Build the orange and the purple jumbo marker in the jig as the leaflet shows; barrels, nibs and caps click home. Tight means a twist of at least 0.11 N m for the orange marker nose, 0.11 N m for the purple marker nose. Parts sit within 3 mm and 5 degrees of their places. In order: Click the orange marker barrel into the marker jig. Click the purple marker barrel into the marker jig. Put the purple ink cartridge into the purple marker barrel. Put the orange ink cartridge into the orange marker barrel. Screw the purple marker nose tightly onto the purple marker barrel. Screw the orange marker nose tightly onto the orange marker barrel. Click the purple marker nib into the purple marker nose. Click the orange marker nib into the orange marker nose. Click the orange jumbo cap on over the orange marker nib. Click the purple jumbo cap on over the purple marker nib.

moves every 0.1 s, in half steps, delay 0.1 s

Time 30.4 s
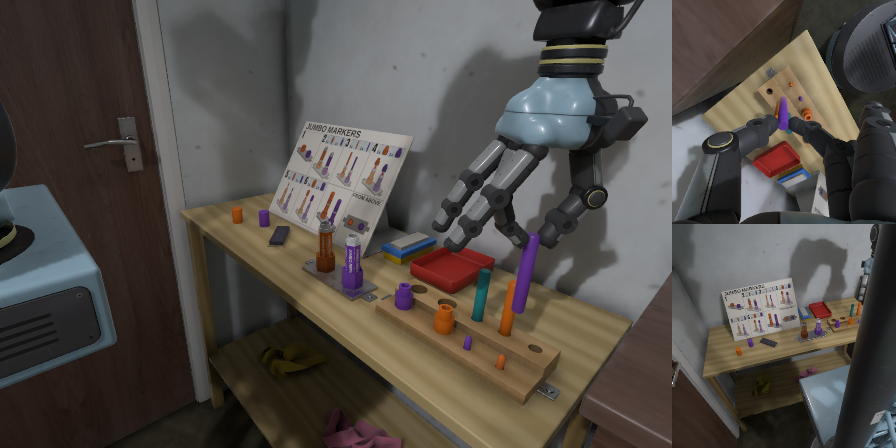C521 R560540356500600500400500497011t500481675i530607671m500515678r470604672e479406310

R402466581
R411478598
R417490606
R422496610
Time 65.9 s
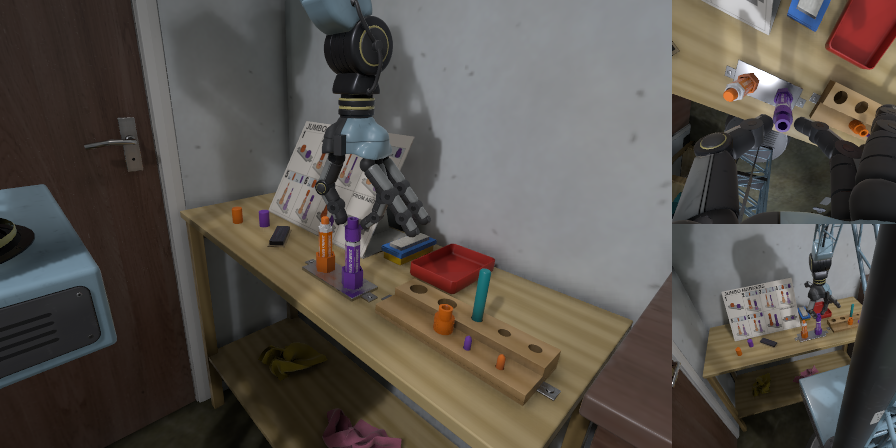C521 R510557408501600500592499460028t500473675i530621660m500524678r470620661e449399365

R500500500500400500500
R498500499500400500500
R498500499500400500500
R500500500499400502500
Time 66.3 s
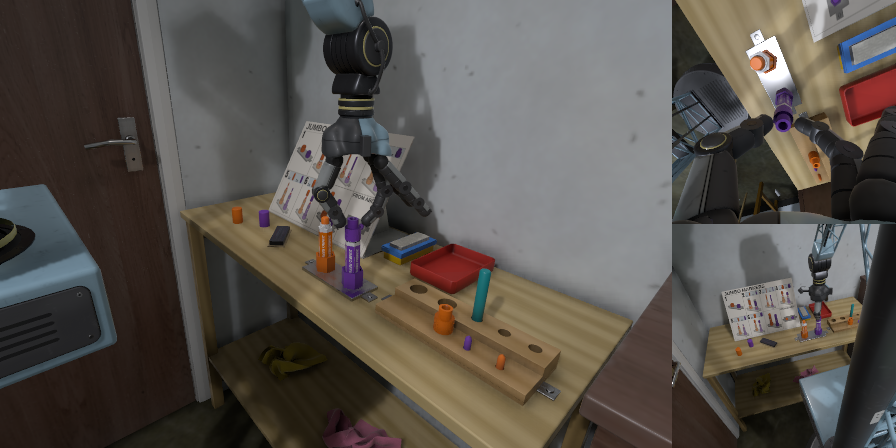C521 R510557408501600500595500532029t500473675i530624657m500525678r470625657e453399360

R500500500499400502500
R500500500500400500500
R498500499500400500500
R498500499500400500500
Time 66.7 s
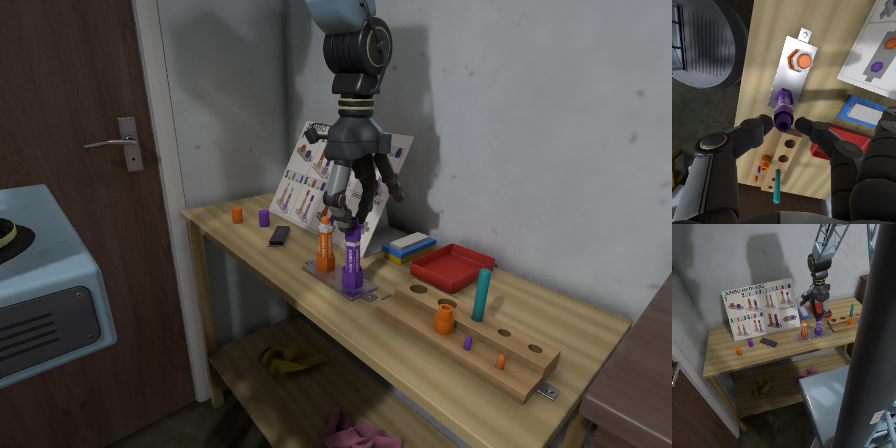C521 R510557409500600500549500587029t500473675i530624657m500525678r470625657e458399355

R498500499499400502500
R500500500499400502500
R500500500500400500500
R501500498500400500500
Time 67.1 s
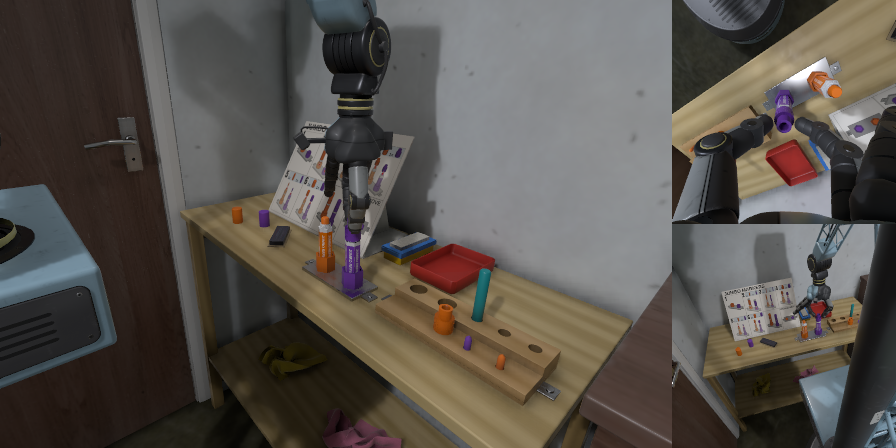C521 R509557408500600499478501597029t500473675i530624657m500525678r470625657e462400350

R499498497500400500500
R500500500500400500500
R500500500499400502500
R501500498499400502500
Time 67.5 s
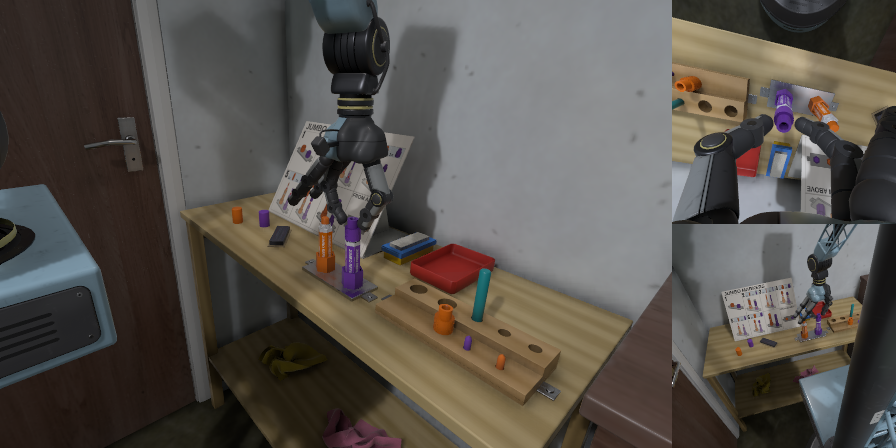C521 R509557408501600500418501558029t500473675i530624657m500525678r470625657e467401344

R503500499500400500500
R501500498500400500500
R500500500500400500500e537516462
R500502500502400501500
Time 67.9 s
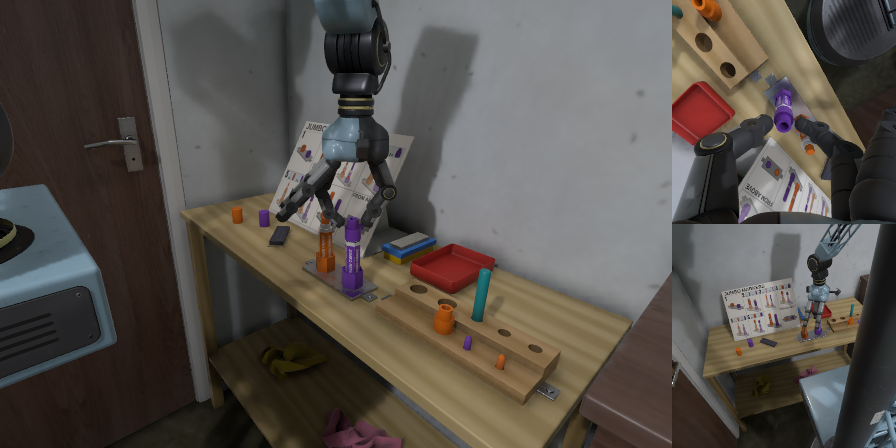C521 R509557408500600499401500488029t500473675i530624657m500525678r470625657e473403338

R500502500502400501500
R500500500500402500500
R502500501500434500500
R500500500500472500500
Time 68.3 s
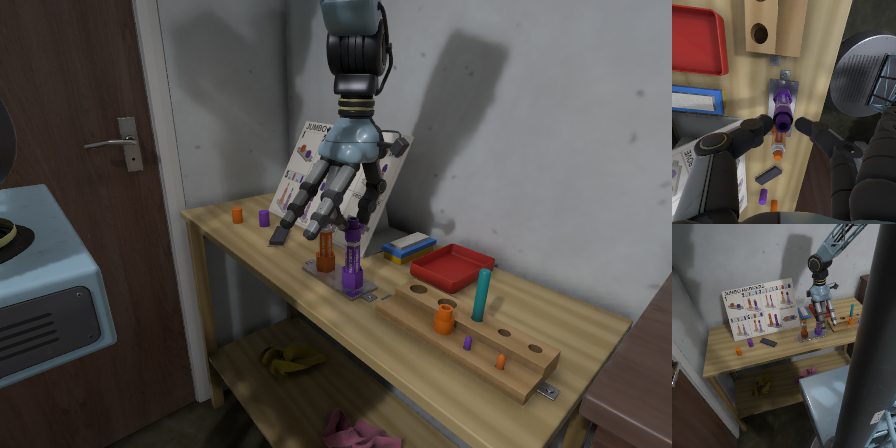C521 R510557408500600500434500425029t500473675i530624657m500525678r470625657e481407330

hold
hold
R500500500500508500500
R499498502500514500500t500503500m500496500
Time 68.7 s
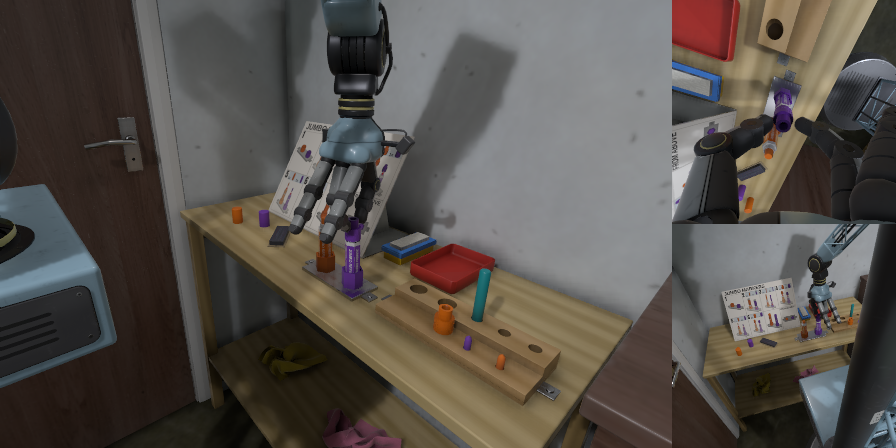C521 R510557408500600500444500417029t500473675i530624657m500525678r470625657e483408329

R497498501500520500500t500507500m500493500
R498500499500528500500t500510500m500490500
R501502498500540500500t500503499m500495498
R500500500500554500500t500513495i500497502m500479491r500497503
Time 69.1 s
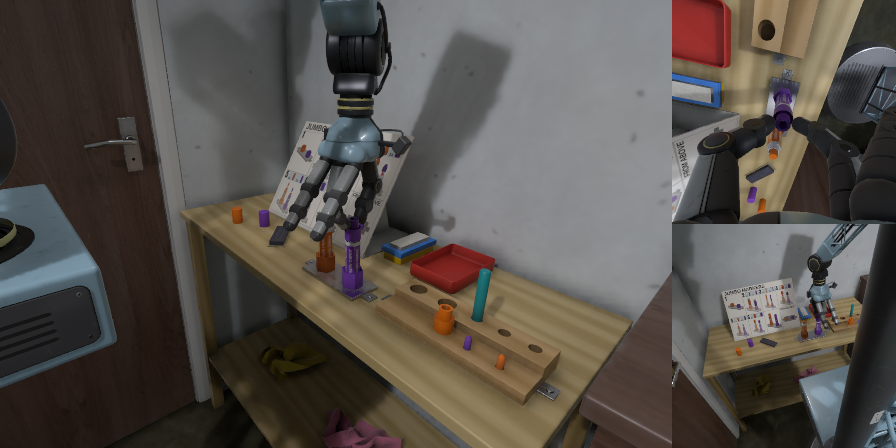C521 R509557408500600500433500426019t500477676i530624657m500520678r470625657e481407330

R500502500500574500500t500525487i500494505m500462477r500494505
R500502500500592500500t500534481i500492507m500452468r500491508
R500500500500602500500t500533482i500492506m500454469r500492506
R500500500500604500500t500534482i500492506m500452469r500492506
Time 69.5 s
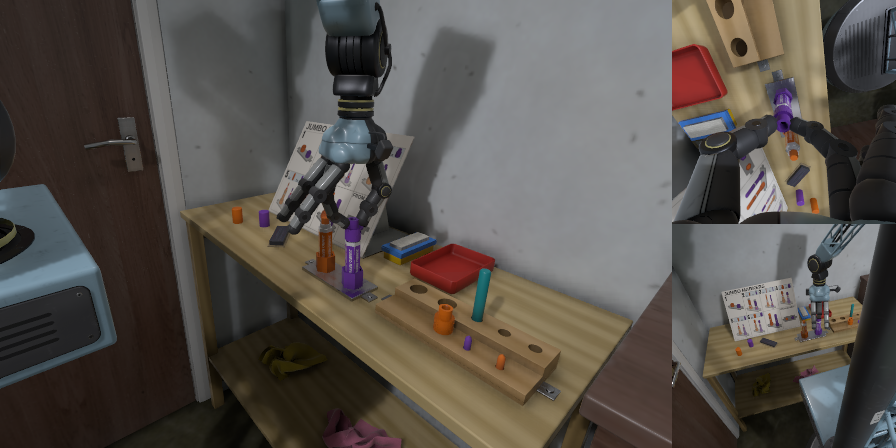C521 R509558408500600500405500469013t500480674i530620661m500516676r470620662e476404336

R501500498500604500500i500492506r500492506
R501500498500604500500i500492505r500492505
R500500500500602500500i500492505r500492505
R500500500498600499500
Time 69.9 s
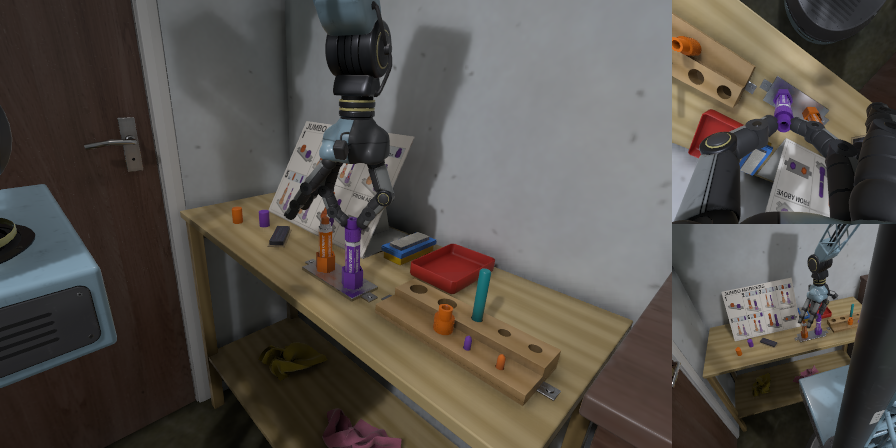C521 R509558408499600500410499543013t500481674i530610668m500517676r470610669e470402342

R500500500498598499500i500493504r500493504
R500500500498596499500
R499500497498596499500
R500500500498598499500t500532483i500496502r500496502
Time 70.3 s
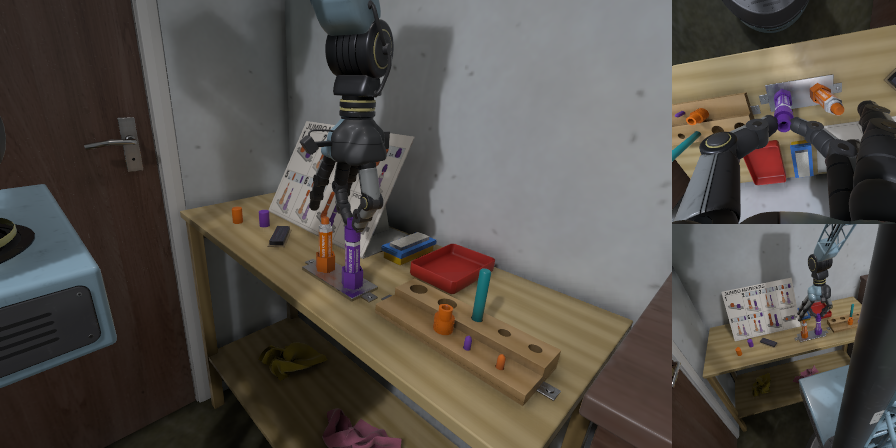C521 R510558409499600500460499592013t500481674i530602673m500517676r470602673e465401348

R500500500498598499500
R500500500498598499500
R501500498498598499500
R499500497498598499500i500498501r500498501
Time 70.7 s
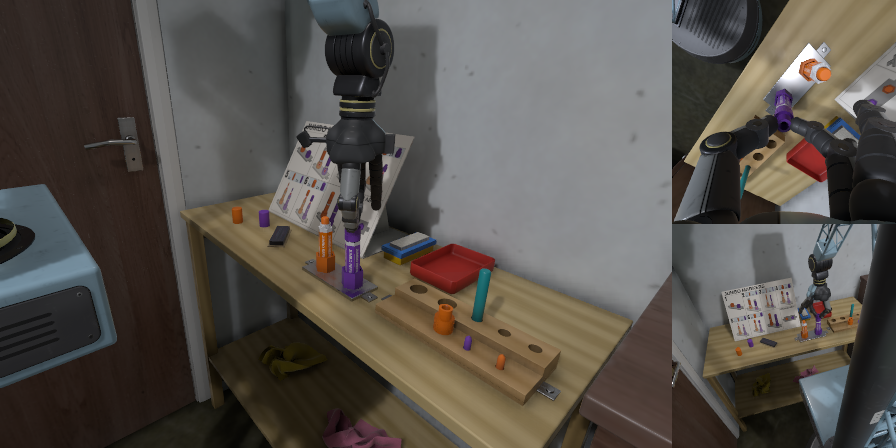C521 R510558409500600501530499595013t500481674i530598675m500517676r470599675e460400354

R498500499497596501500
R500500500499596502500
R500500500499598502500
R498500499499598502500
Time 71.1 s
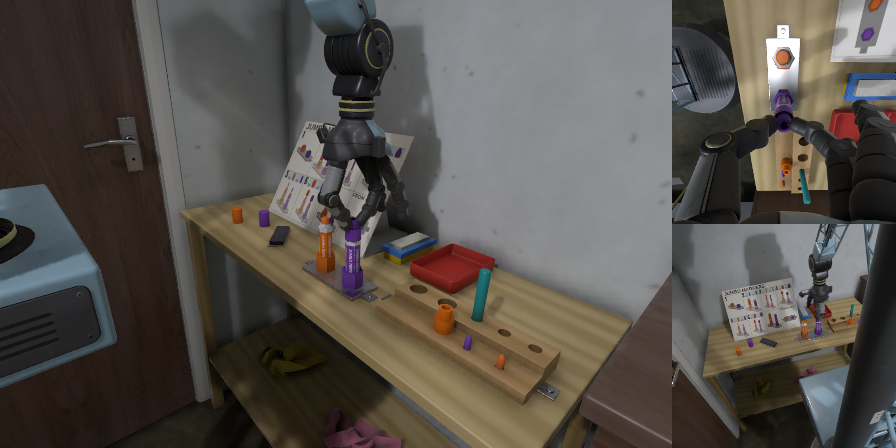C521 R510558409500600501585499553013t500481674i530597676m500517676r470597676e455399359

R498500499499598502500
R498500499499598502500
R498500499499596502500
R498500499499596502500
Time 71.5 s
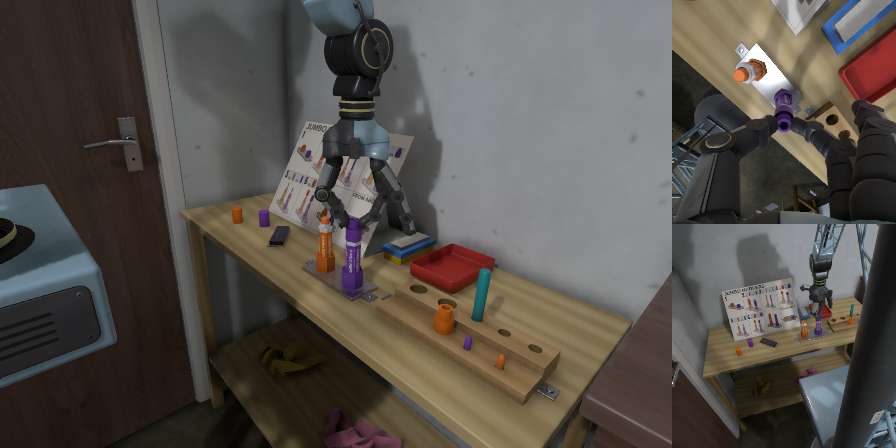C521 R510558408501600501599500484013t500481674i530597676m500517676r470597676e451399364

R498500499499598502500
R500500500501598503500
R499500502501600503500
R498500499502600501500
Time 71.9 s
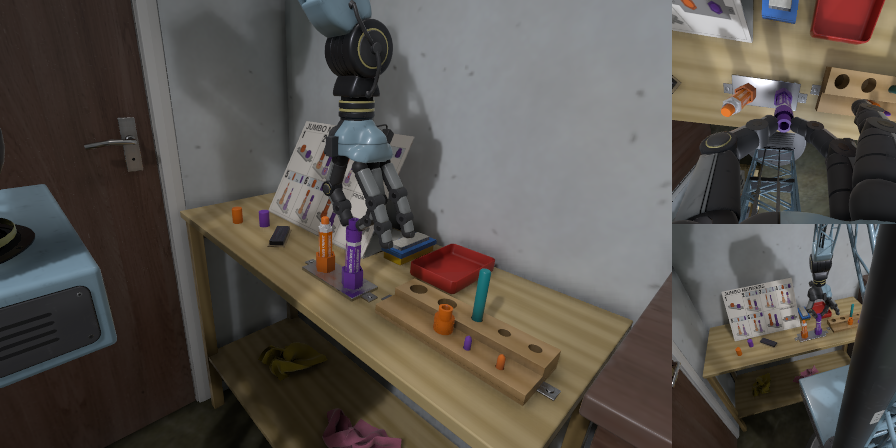C521 R510558408500600500565500424013t500481674i530597676m500517676r470597676e446400370

R497500501500592500500
R498500499500580500500
R500500500502562501500
R500498500502546501500
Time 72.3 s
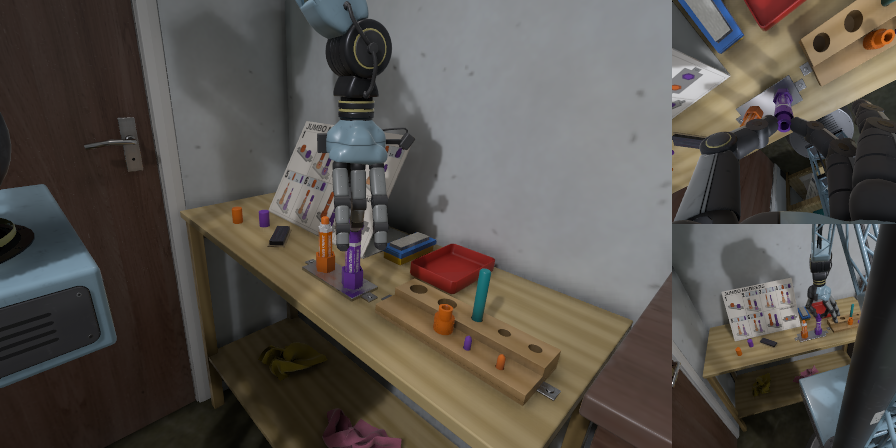C521 R510558408500600499503499400013t500481674i530597676m500517676r470597676e441402375

R500498500502536501500
R500500500500534500500
R500500500500536500500
R500498500500536500500
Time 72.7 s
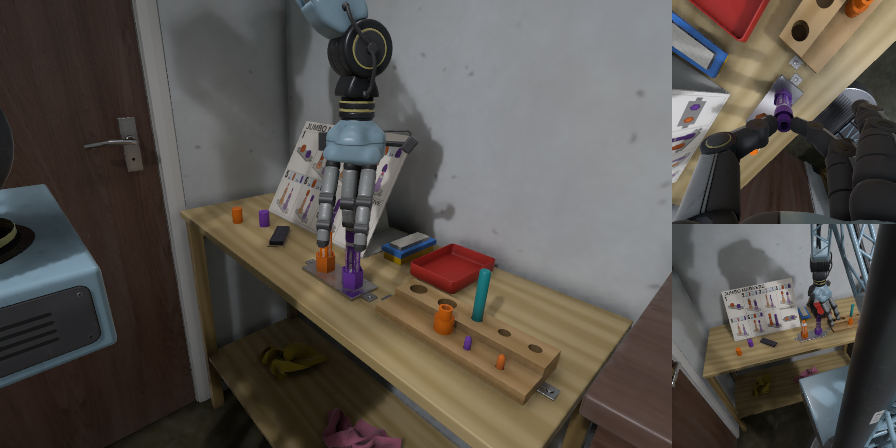C521 R510558408500600499473499404013t500481674i530597676m500517676r470597676e439402378

R500498500503536499500
R500500500503536499500
R500500500500536500500
R500500500500536500500
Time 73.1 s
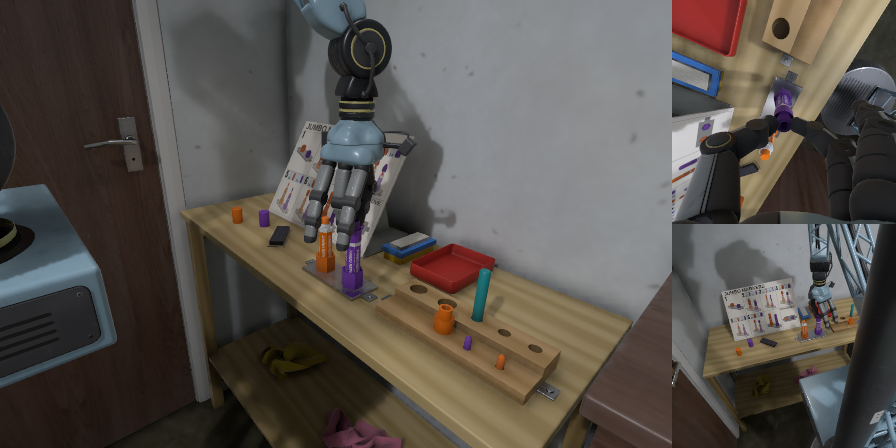C521 R510558408500600500449500414013t500481674i530597676m500517676r470597676e437403381

R500500500501536498500
R498500499501536498500
R500500500500536500500e495502504
R500498500502536501500
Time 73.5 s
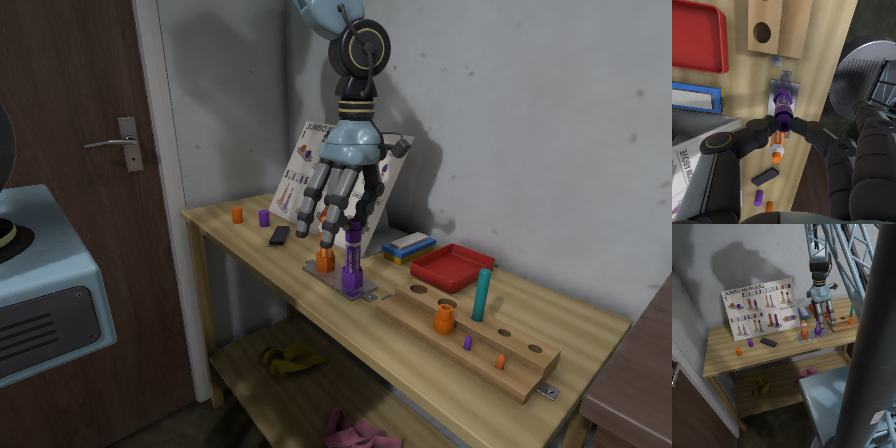C521 R509558408500600499428500430013t500481674i530597676m500517676r470597676e435404384

R501500498500488500500e500500500
hold
hold
hold
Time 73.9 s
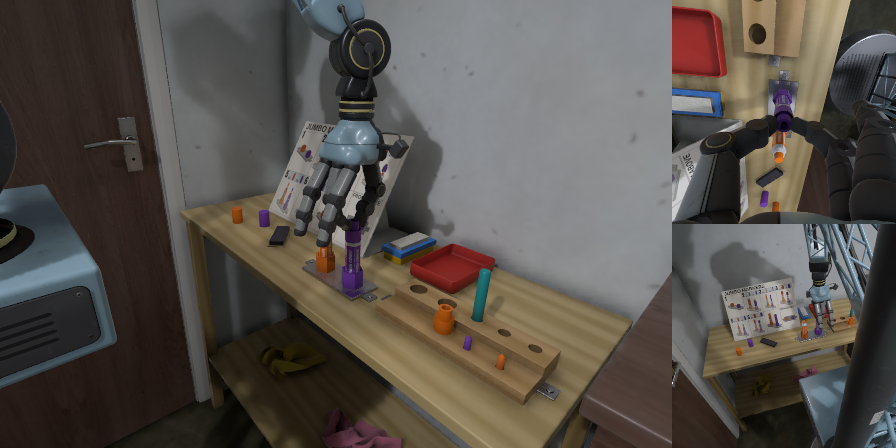C521 R509559408499600499427499431013t500481674i530597676m500517676r470597676e435405384

hold
R500500500501512498500
R500500500501526498500
R500500500501530498500
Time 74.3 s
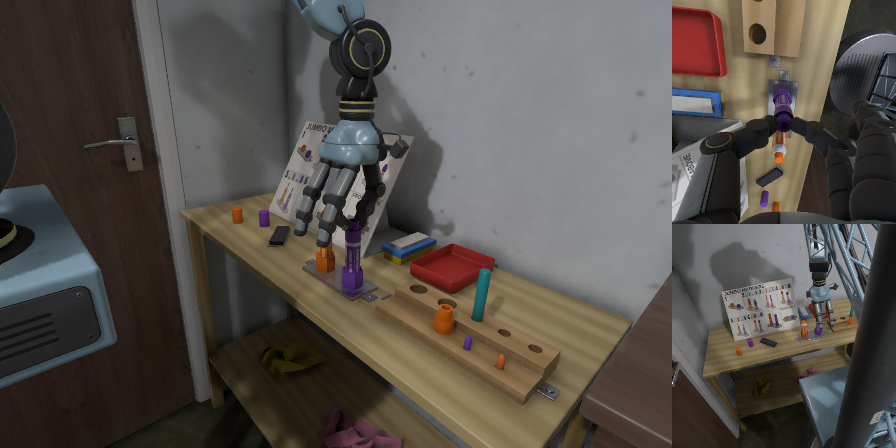C521 R509559408500600499425499434013t500481674i530597676m500517676r470597676e435405384

R500500500500524500500
R500500500500514500500
hold
hold
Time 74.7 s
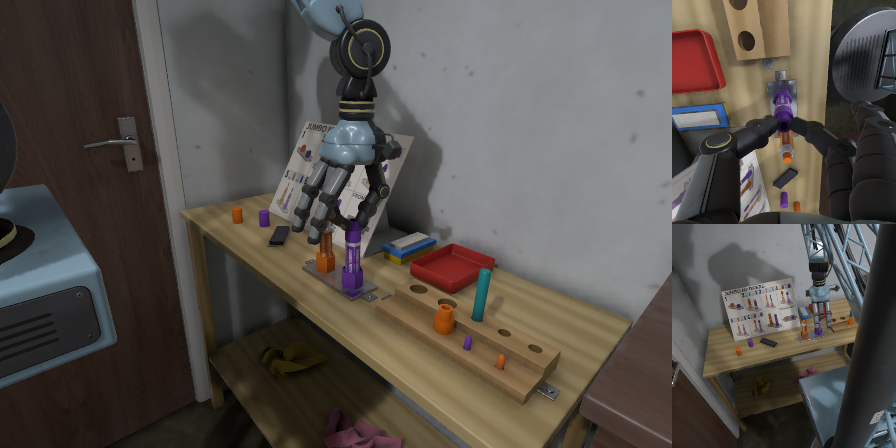C521 R509559408499600499415499447013t500481674i530597676m500517676r470597676e433406386

Rt500525488m500461478
R498500499t500509497m500486495
R498498499t500499500m500500501
R501498498m500501500
R501496498
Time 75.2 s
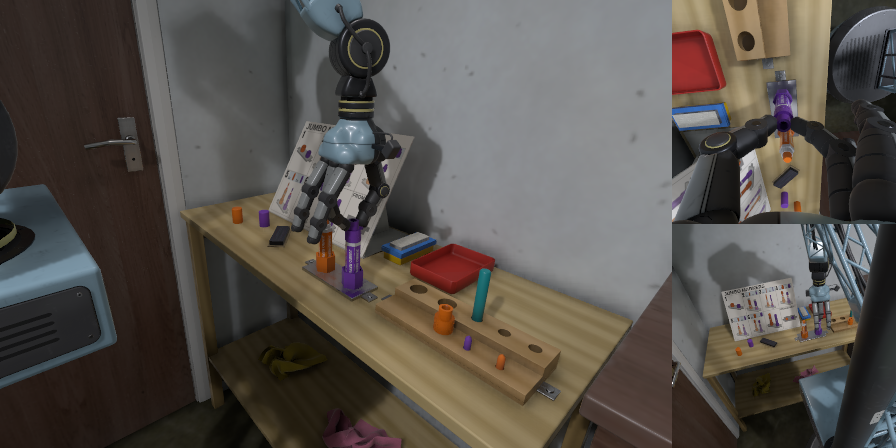C521 R509558408500600499415499447016t500479675i530597676m500518677r470597676e433406386

R500490500t500500499m500500499
R500474500t500498499m500502499
R502460497500498500500t500494500i500509495m500506500r500509495e479486485
R520460479500482500500t500493501i500516490m500507501r500516490e488488486
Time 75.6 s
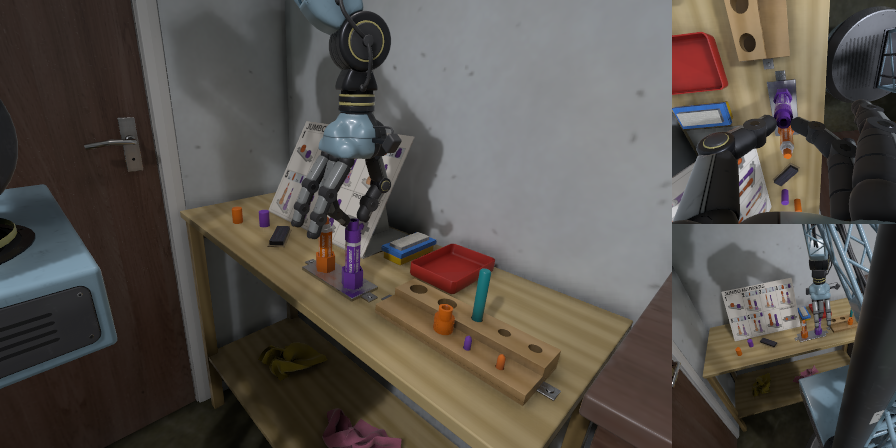C521 R509555408500600499415499447019t500477674i530597676m500520677r470597676e432404385

R536470459500464500500i500516490r500516490e513490478
R556484442500446500500i500516489m500503501r500516489e538490467
R561492434500432500500i500513490r500513490
R561498434500424500500t500499501i500511492r500511492
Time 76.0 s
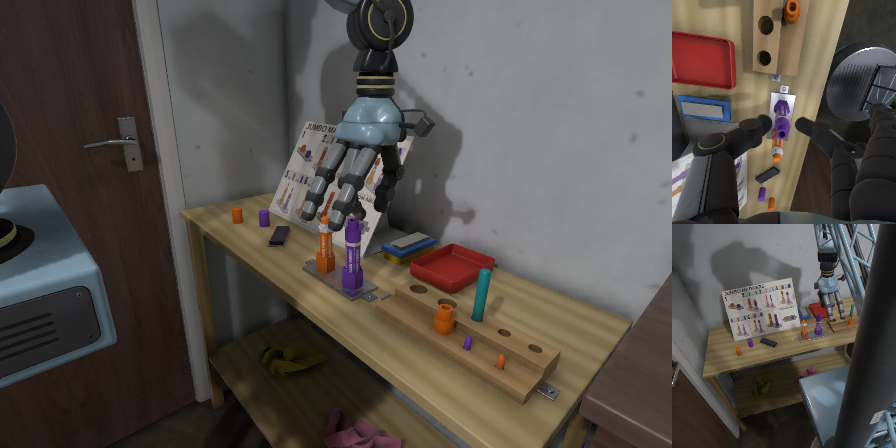C521 R518549399500600499434500425031t500471675i530615664m500526678r470615664e434402380

R559500437501422498500m500501500
R555502440501422498500i500504497r500504497
R553508443498424499500
R551514447498426499500
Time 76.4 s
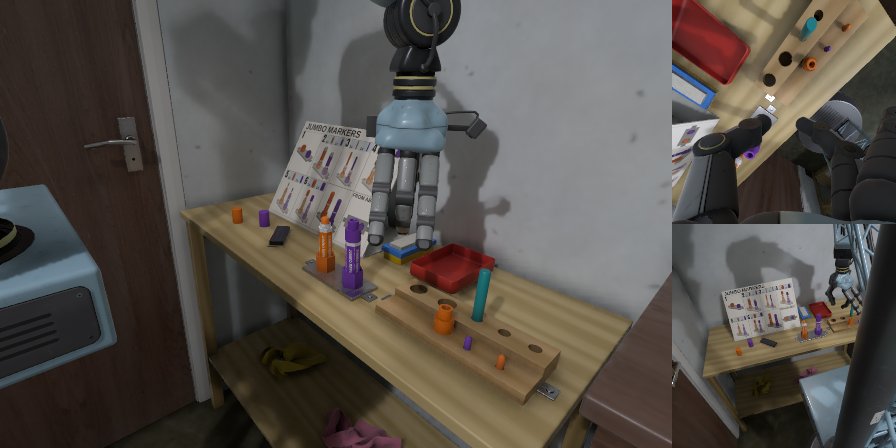C521 R530550386500600500485500401033t500471676i530625657m500527678r470625657e446401371

R550524448500426500500
R545534448501426498500
R542552453501424498500
R534572462498426499500
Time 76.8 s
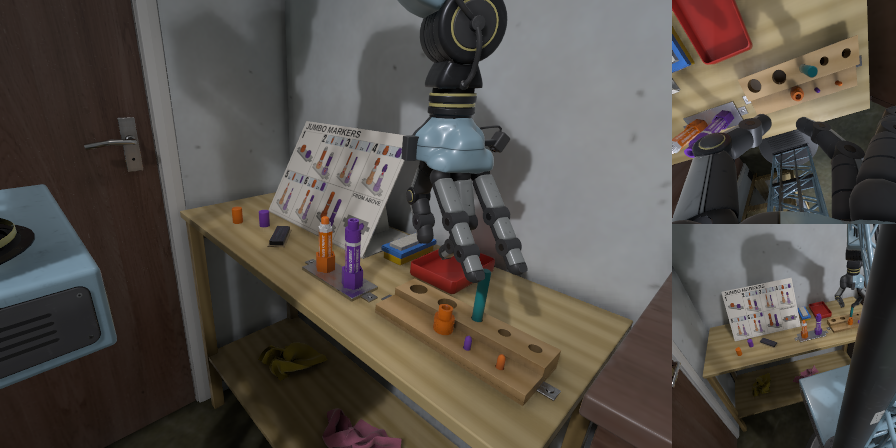C521 R540556376501600500538500408033t500471676i530625657m500527678r470625657e458403365

R524578475498436499500
R512568488500456500500
R503542495501476498500
R501518498501490498500
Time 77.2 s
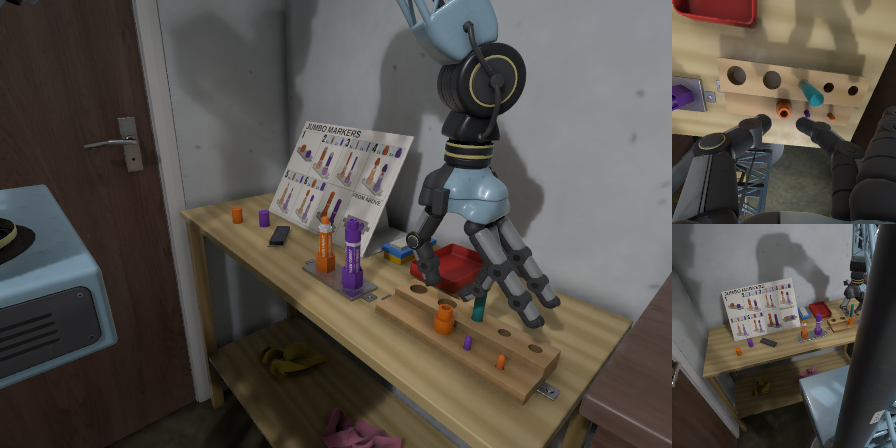C521 R545570371500600500572500430033t500471676i530625657m500527678r470625657e472410363

hold
hold
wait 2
R499514502
R497530501499502502500
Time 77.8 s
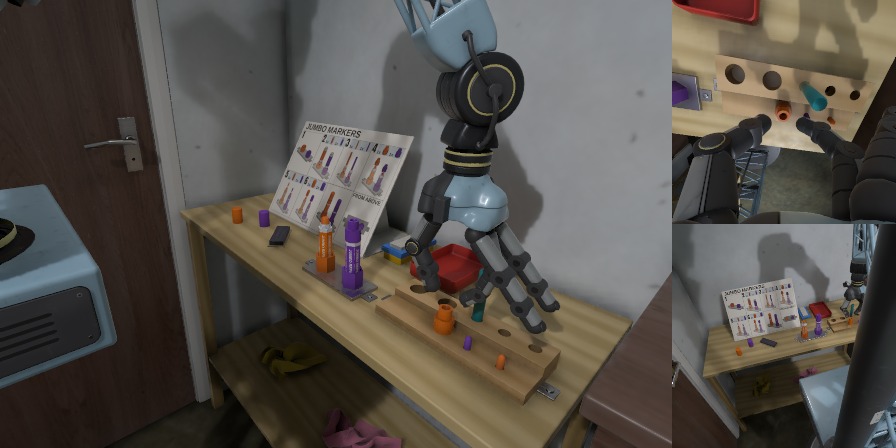C521 R545571371501600501573500432033t500471676i530625657m500527678r470625657e474410362

R498538499
R501534498
R500522500
R500508500
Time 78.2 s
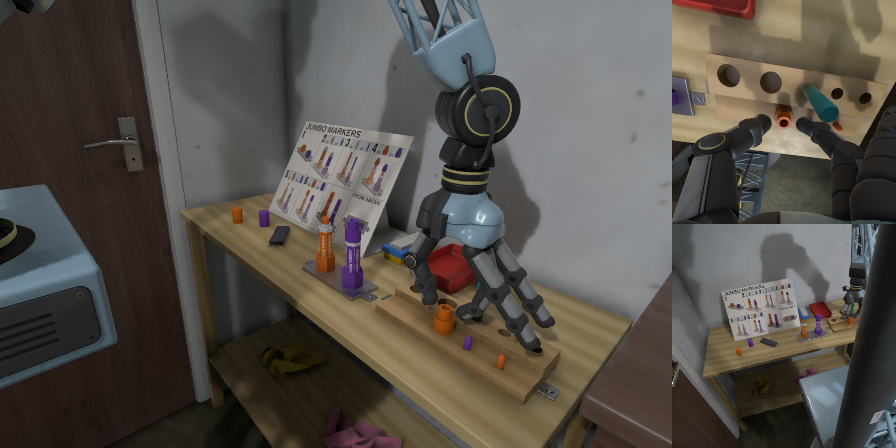C521 R545578371500600500573500431033t500471676i530625657m500527678r470625657e478414364

hold
hold
hold
Rt500502500m500499500
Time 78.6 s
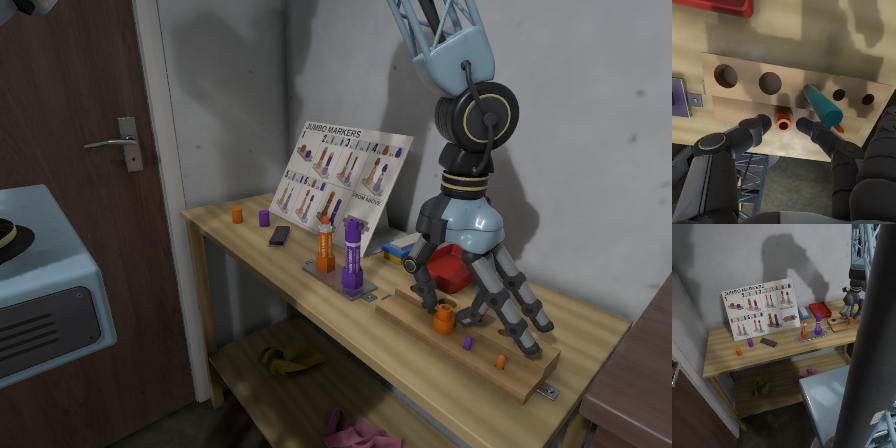C521 R545579371500600500573500431033t500471676i530625657m500527678r470625657e479415364

Rt500505500m500496500
Rt500505500
Rt500505500m500496500
Rt500505500m500496500
Rt500505500m500496500
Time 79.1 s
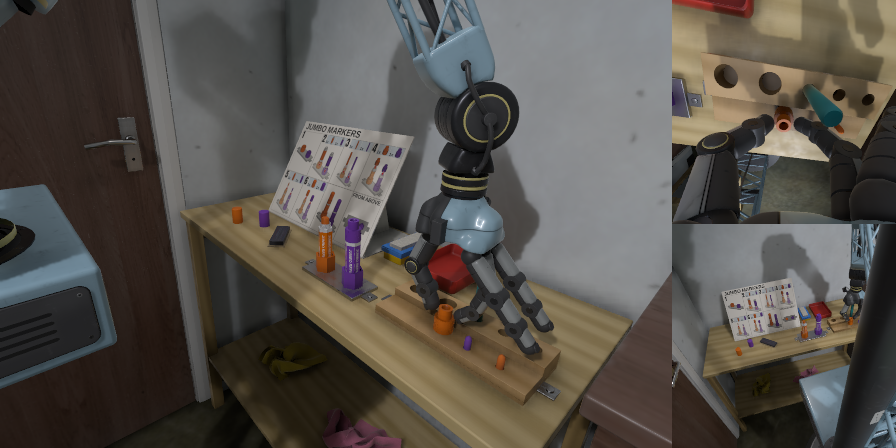C521 R545579371500600500573500431025t500475676i530625657m500523678r470625657e479415364

Rt500505500m500496500
Rt500505500m500496500
Rt500502499m500496499
Rt500507497i500497503m500488496r500497503
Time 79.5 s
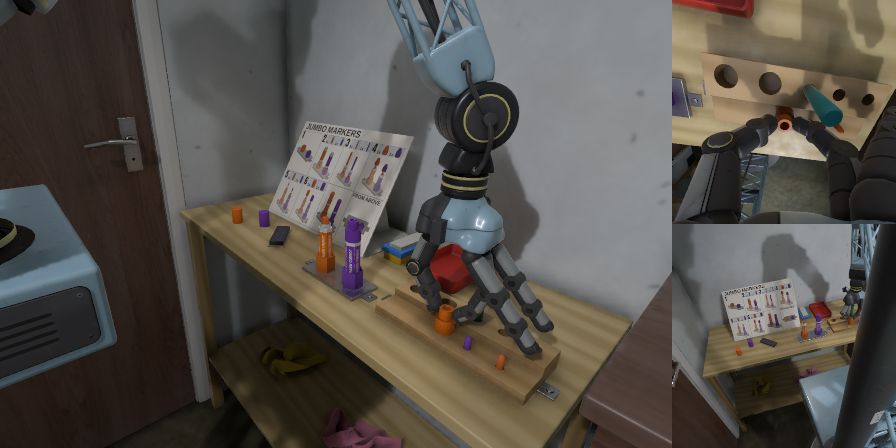C521 R545579371500600500573500431018t500480676i530625657m500521678r470625657e479415364

Rt500511495i500493506m500481492r500493506
Rt500512495i500491508m500480492r500491508
R500498500t500513495i500492507m500480492r500492507
R500482500500498500500i500492506r500492506
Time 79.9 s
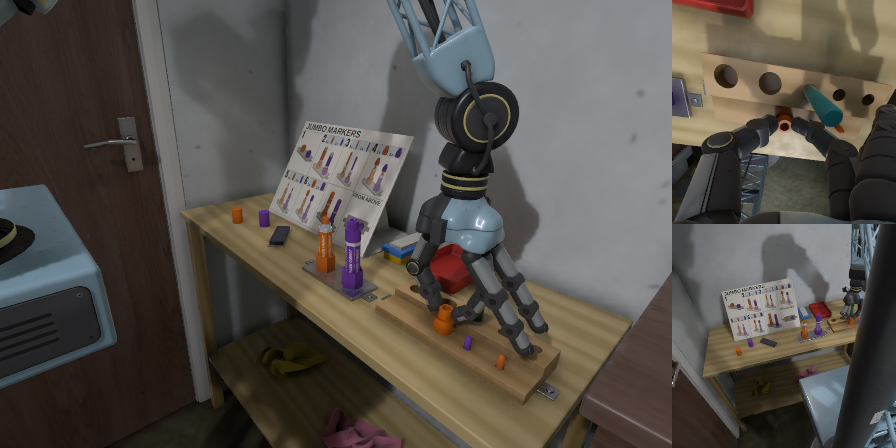C521 R545579371500600500573500431015t500481675i530618663m500519678r470618663e479415364

R499462502500490500500i500492506r500492506
R495436504500466500500t500508497i500494504m500486495r500494504
R493416508500442500500t500505498i500494504m500491497r500494504
R487408513500424500500t500506498i500497502m500490496r500497502
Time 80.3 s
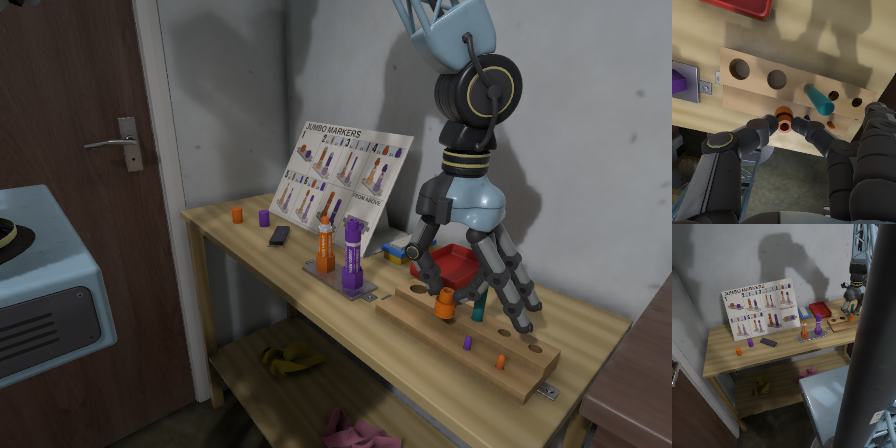C521 R544570372500600500583500444015t500481675i530609669m500519678r470609669e475410362

R480412521500414500500t500507498i500496502m500488496r500496502
R475424529499410502500t500509497m500485495
R470436534499410502500t500510497m500484494
R466448538499410502500t500512496i500496502m500482493r500496502
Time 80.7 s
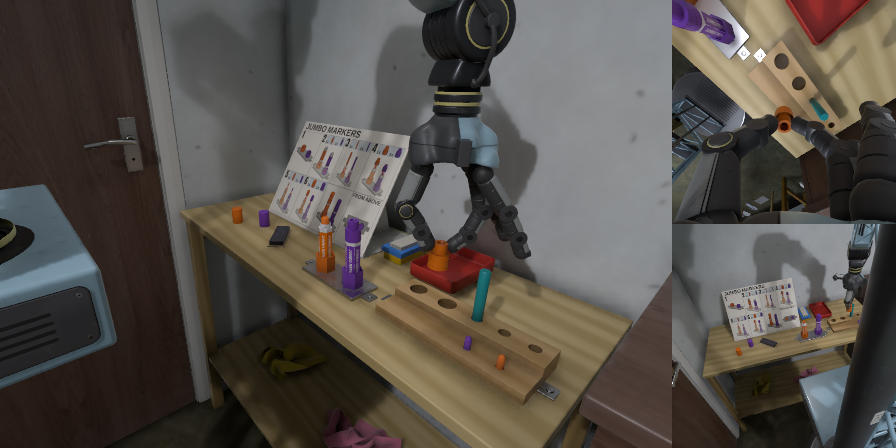C521 R540552377500600500600500503015t500480675i530604672m500519678r470604672e464401352

R463456543500410500500t500513495i500495502m500480491r500495503
R460466546500410500500i500495503
R458474547499412502500i500495502r500496502
R457482549499412502500i500495502m500480492r500498500
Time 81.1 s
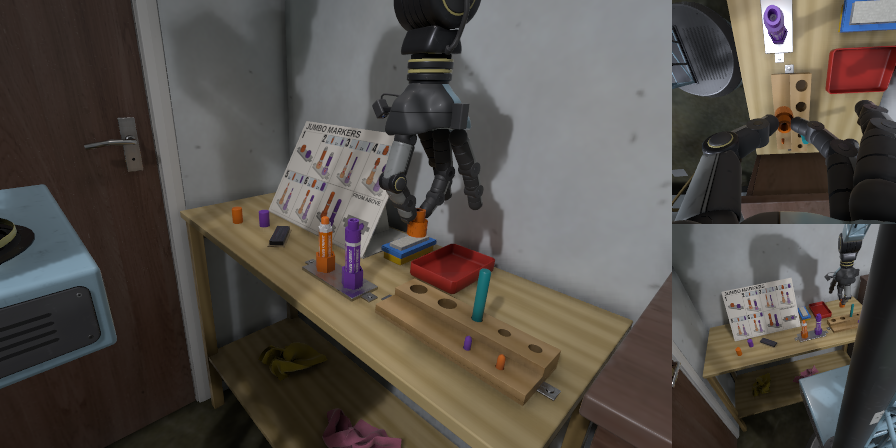C521 R532543385501600500577500564014t500481675i530600674m500518677r470600674e456396346

R456488550499410502500i500497501r500499500
R456492550500410500500i500497501r500498501
R456496550500410500500r500496501
R456498550500410500500
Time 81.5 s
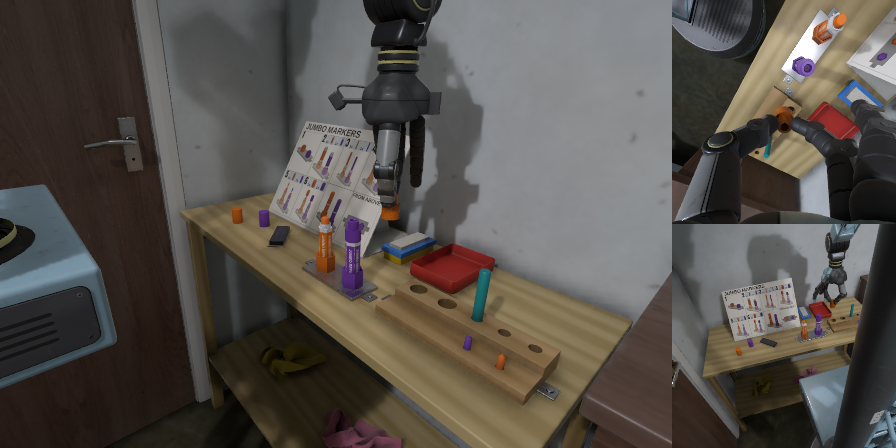C521 R522541396501600500522500598014t500481675i530595676m500518678r470598675e452395345

R455500552499412502500
R452500553499412502500
R450500556501410503500
R448502560502410501500
